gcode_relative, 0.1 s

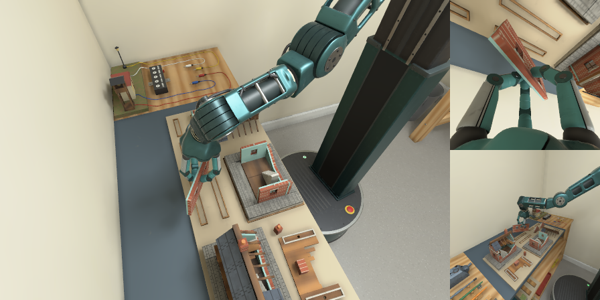R 647 59 154, 28 8 -96, 16 98 13, 5, tips 0 -6 151, 17 10 151, -5 3 152. Base. Camera 707 403 705, -24 -55 -80, -90 44 -4

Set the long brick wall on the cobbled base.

G91 G1 X-3.7 Y0.8 Z-2.4 A2.1 B-0.7 C-6.5 S20.0
